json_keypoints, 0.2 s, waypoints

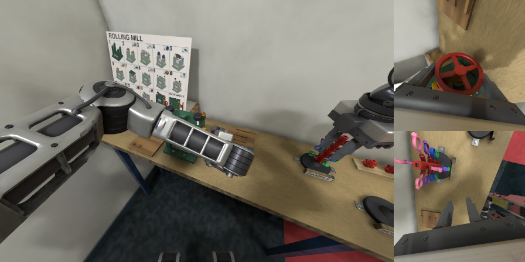R 338 -371 1011, 0 0 -100, -100 0 0, 31. L 451 -53 910, 76 21 -61, -64 29 -71, 102. Base. Camera 121 -3 1296, 72 -1 -70, -1 -100 0
{"right": {"points": [337.5, -371.6, 1130.7, 363.1, -371.2, 1010.7, 312.2, -371.4, 1010.7]}, "left": {"points": [359.4, -79.0, 983.5, 411.7, -35.7, 867.2, 490.5, -71.0, 953.7]}, "base": [0.0, 0.0, 0.000]}

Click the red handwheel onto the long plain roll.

{"right": {"points": [337.7, -370.2, 1131.8, 363.1, -370.1, 1011.8, 312.3, -370.3, 1011.8]}, "left": {"points": [368.2, -68.2, 981.1, 424.9, -22.3, 871.1, 495.6, -53.6, 949.4]}}
